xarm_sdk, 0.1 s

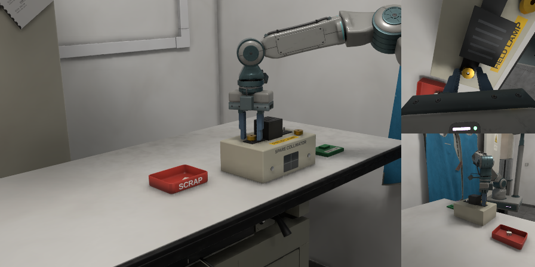R 639 84 112, 0 -1 -100, -96 -28 0, 35. Camera -75 1117 431, 64 -73 -24, -76 -65 -4
arm.set_servo_cartesian([639.1, 84.3, 112.0, -179.9, -0.5, -73.6])
arm.set_gripper_position(268)

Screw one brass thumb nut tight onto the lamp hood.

arm.set_servo_cartesian([639.5, 83.3, 110.9, -179.9, -0.5, -43.1])
